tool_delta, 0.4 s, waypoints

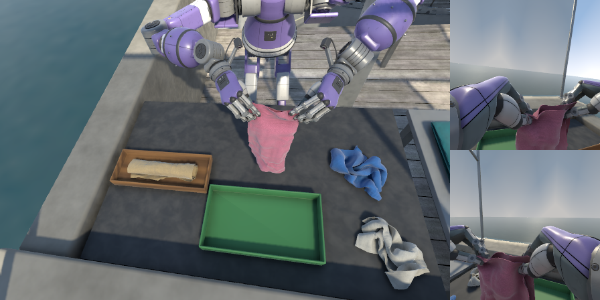R 30 512 433, 61 70 -38, -8 -42 -90, 0, tips 14 40 125, 20 51 126, 4 50 125, -12 47 122. L 139 513 423, -76 61 -22, 8 42 90, 0, tips 14 -39 125, 23 -50 126, 5 -50 126, -13 -47 121. Base. Camera 1647, -9 85 52, 99 11 0

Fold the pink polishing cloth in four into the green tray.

R500500500t504529487i499482492m500492496r500501500 L500500500t505471487i496518492m501508495r500499500 B525486494
